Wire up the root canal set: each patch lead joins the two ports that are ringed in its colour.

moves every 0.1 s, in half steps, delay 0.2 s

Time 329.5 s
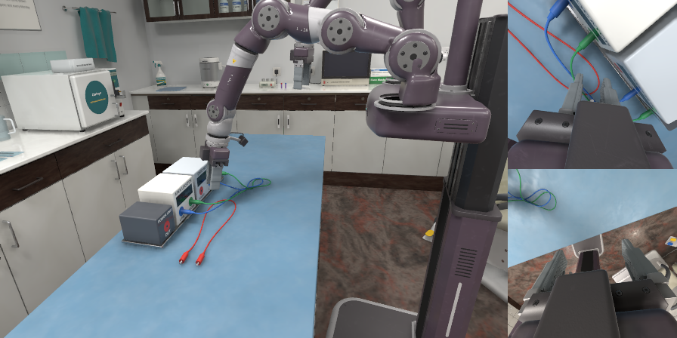C522 R541539544494600503540500592094e596436528 L463602470481598498459494591031e513487459

L483502407496462499500
L483500407496462499500
L481500406496462499500
L481500406496460499500
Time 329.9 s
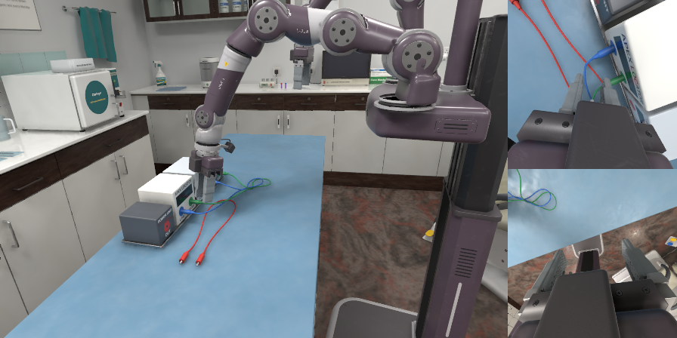C522 R541539544494600503540500592094e596436528 L459603448484598490432496573031e509489446

L483502407496462499500
L483502407496462499500
L483504409496462499500
L482512411496462499500
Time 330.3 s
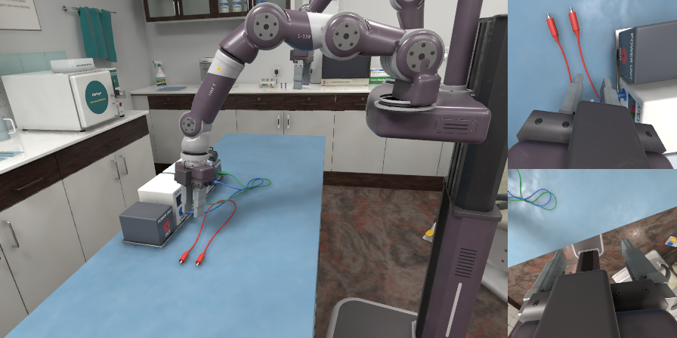C522 R541539544494600503540500592094e596436528 L454603428489598485414498551031e507494435

L484520417496462499500
L489526432498468500500
L493528451498476502500
L496518473498486502500
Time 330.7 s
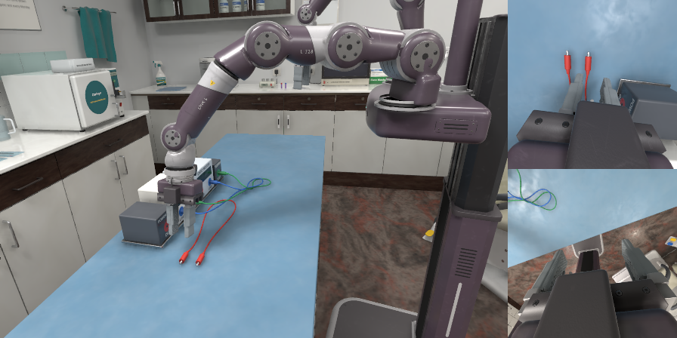C522 R541539544494600503540500592094e596436528 L451608411495598481404500527031e506504426

hold
hold
hold
hold
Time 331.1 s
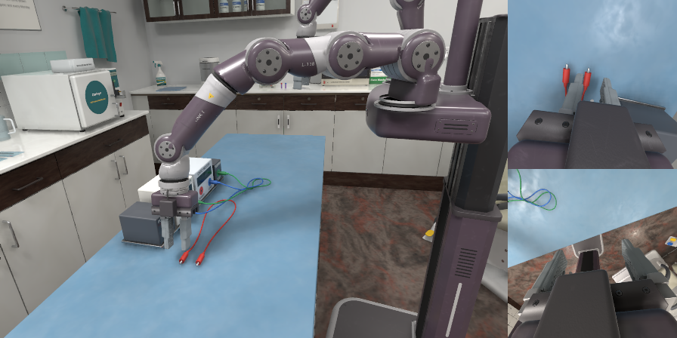C522 R541539544494600503540500592094e596436528 L450610407496598480402500521031e506508424

hold
L511510508
L518524515
L516532512
L509530505
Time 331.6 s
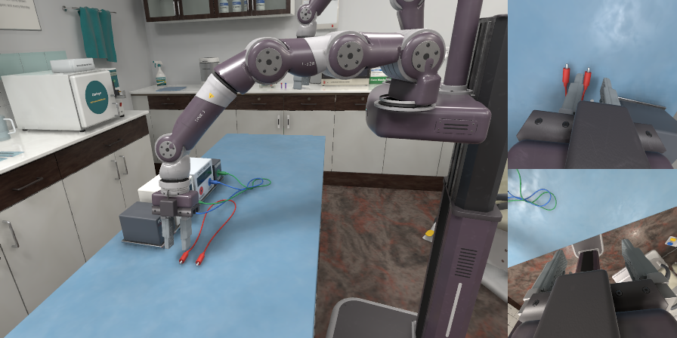C522 R541539544494600503540500592094e596437528 L451611408496598480402500521031e506508425

L504526503
L502520500
hold
L502500500
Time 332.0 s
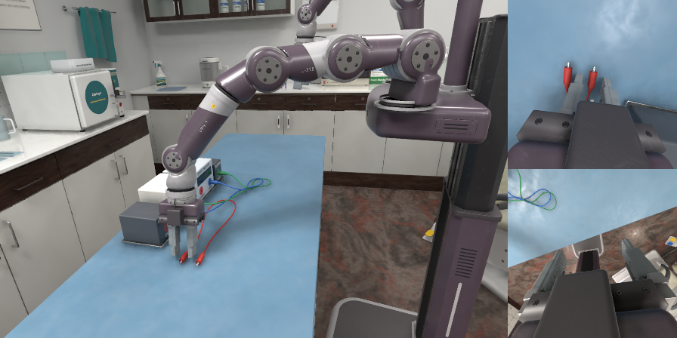C522 R541539544494600503540500592094e596437528 L453618409496598480402500521031e506514425

L504498503498500500469
hold
L502498500500500500500
L502498500
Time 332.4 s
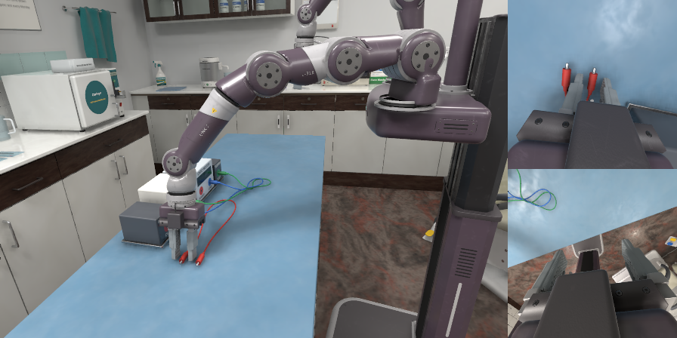C522 R541539544494600503540500592094e596437528 L453619409496598479402500521026e506515426

hold
hold
L504476503500512500500
L507454505500526500500
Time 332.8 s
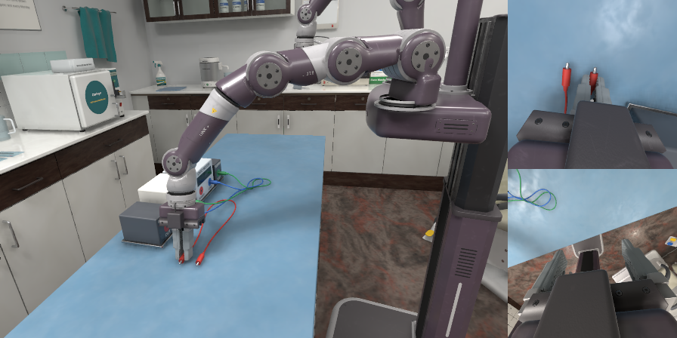C522 R541539544494600503540500592094e596437528 L453619409496598479402500521011e506515426

L514440516500534500500
L522442529500536500500
L528456542500538500500
L535472551500540498500
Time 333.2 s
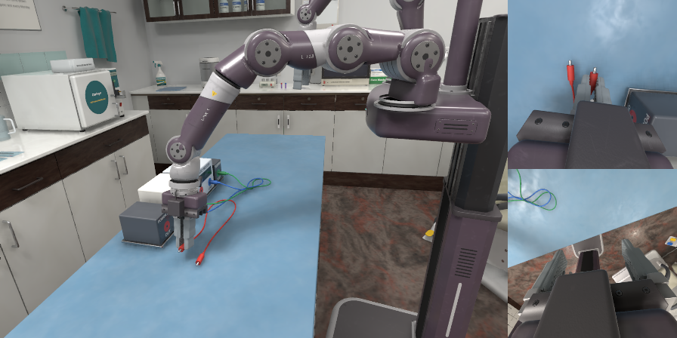C522 R541539544494600503540500592094e596437528 L454611411492598481408500539011e506504426

L539486556500540498500
L538494558500538500500
L536496560500538500500
L534496561500538500500
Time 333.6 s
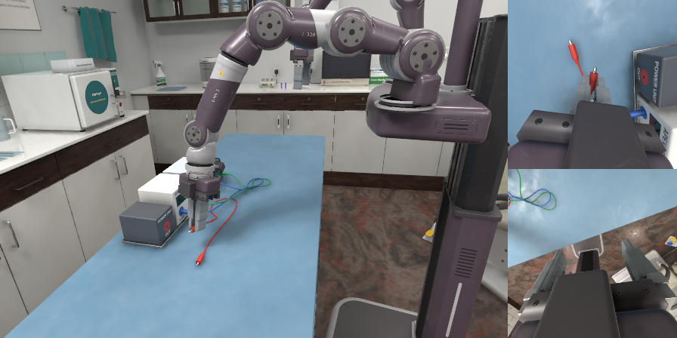C522 R541539544494600503540500592094e596437528 L461606422487598483423500563011e508492431

L533496563500540498500
L531496565502540498500
L525496566502538500500
Re498502500 L523496566500538500500e501488538
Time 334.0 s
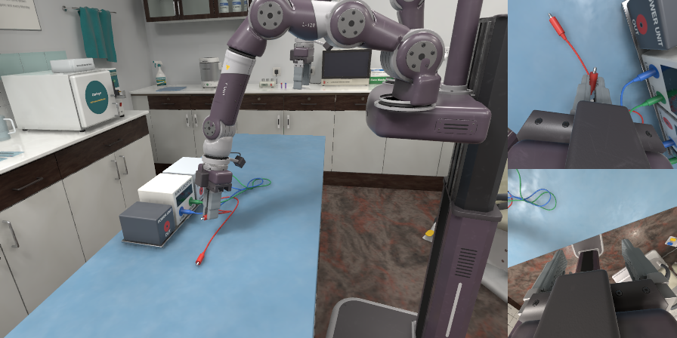C522 R541539544494600503540500592094e596437528 L467606435483598488444501583011e509487438

L516496569500538500500
L512498570500538500500
L506498570502540500500
L502498569502540500500
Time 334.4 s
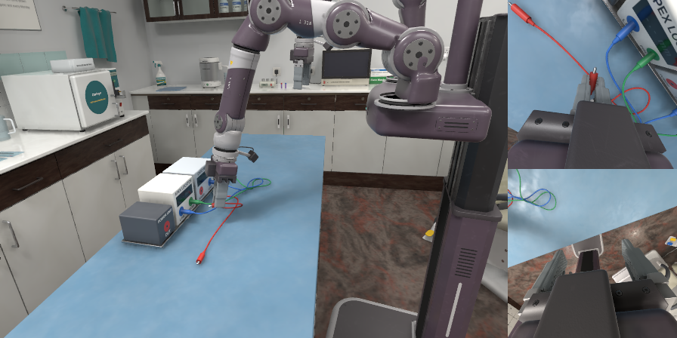C522 R541539544494600503540500592094e596437528 L471605451480598494472501596011e511484449

L496502570502538500500
L492506570500538500500
L486512567500540500500
L483516564502540500500
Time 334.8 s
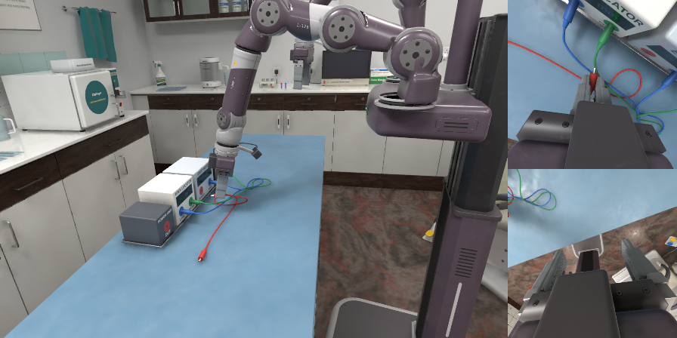C522 R541539544494600503540500592094e596437528 L470605464479598499497500600011e512485454

L480516554502534500500
L482514542502528500500
L490508525502518500500
hold
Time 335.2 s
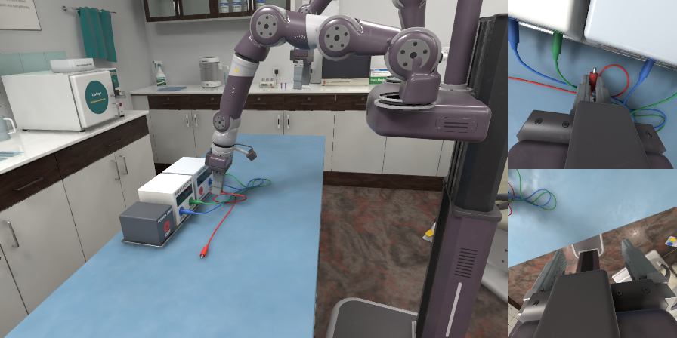C522 R541539544494600503540500592094e596437528 L466609476480598504522500597011e512491460

hold
hold
hold
hold
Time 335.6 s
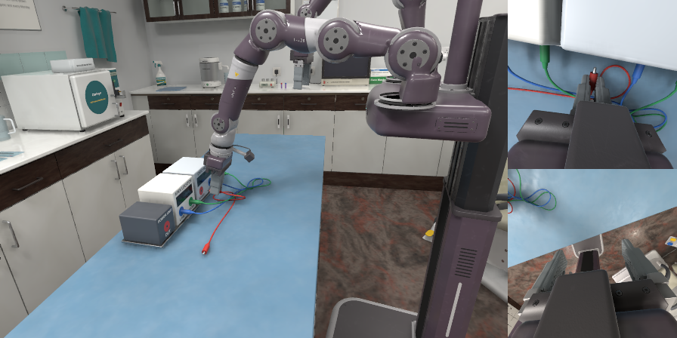C522 R541539544494600503540500592094e596437528 L465610478480598506528500596011e511493461

hold
L500500500
L492500501
L481500503
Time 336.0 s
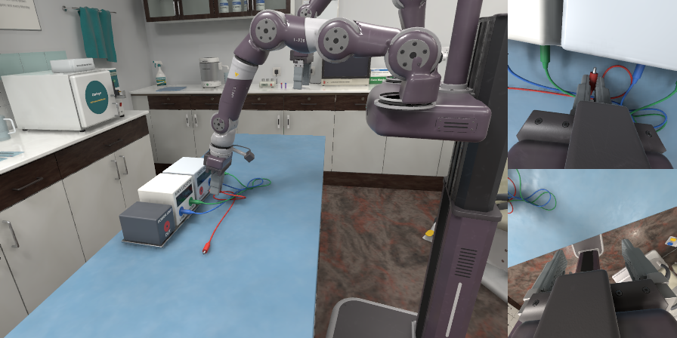C522 R541539544494600503540500592094e596437528 L465610478480598506528500596011e511493461

L479500505
L483500504
L485498504
L483496506
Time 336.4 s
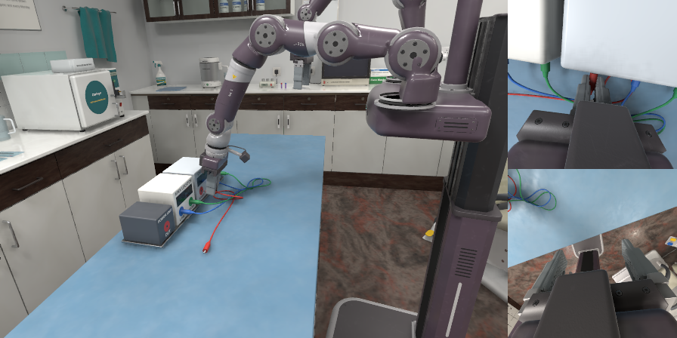C522 R541539544494600503540500592094e596437528 L461611479480598506528500596011e511497461

L481496505
L479498505
L475498507
L477498505
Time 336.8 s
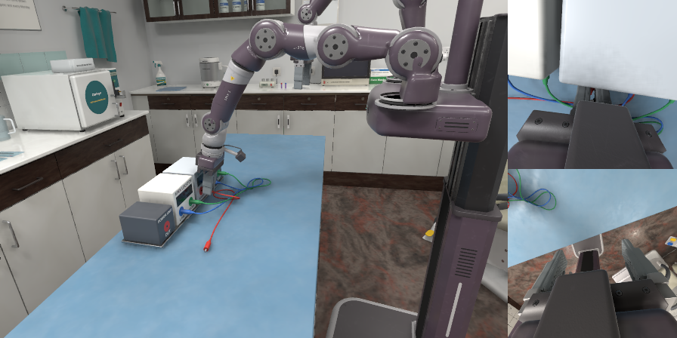C522 R542539544494600503540500592094e596437528 L459610480481598506528500596011e510498461

L481498503
hold
hold
hold
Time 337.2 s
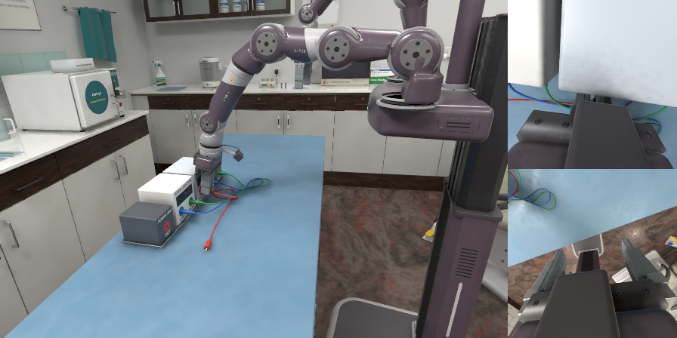C522 R542538544494600503540500592094e596437528 L458610480482598506528500596011e510501461

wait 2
L488498502
L494498499
L498498498
L502498498
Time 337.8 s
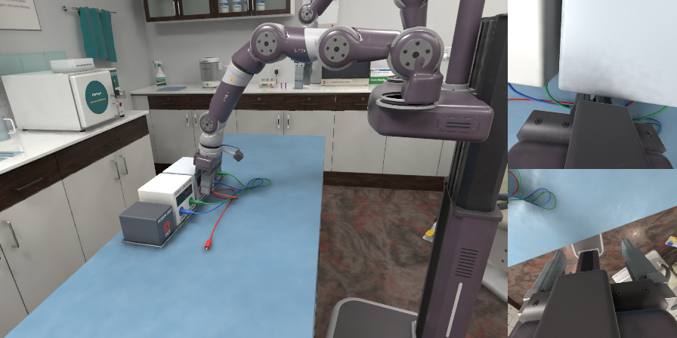C522 R542539544494600503540500592094e596437528 L458610480482598506528500596011e510501461

hold
L502498498500500500520
hold
hold
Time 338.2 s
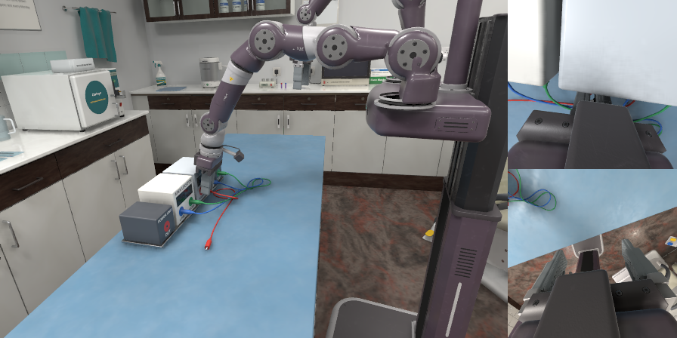C522 R541539544494600503540500592094e596437528 L458610480480598506528500596011e510499461

hold
hold
hold
L508480497500498500500
L515464496500496500500
